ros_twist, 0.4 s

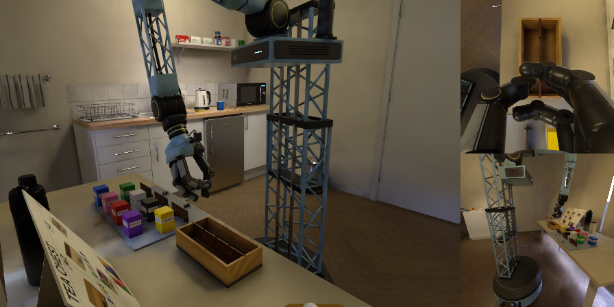R 458 337 173, -19 50 -85, 95 29 -4, 13, tips 0 -13 176, 30 -15 154, 0 23 178, -30 -23 134. Base. Camera 648 1061 481, -35 -90 -25, -93 37 -2

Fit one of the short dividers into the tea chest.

twist: {linear: {x: 0.033, y: -0.090, z: 0.008}, angular: {x: 0.05, y: 0.09, z: 0.05}}
gripper: {position: 0.012}
thumb: {thumb_x: 0.000, thumb_y: 0.000, thumb_z: 0.000}
index: {index_x: 0.000, index_y: 0.000, index_z: 0.000}
middle: {middle_x: 0.000, middle_y: 0.000, middle_z: 0.000}
ring: {ring_x: 0.000, ring_y: 0.000, ring_z: 0.000}
cmd_vel: {linear: {x: 0.000, y: 0.000}, angular: {z: 0.000}}
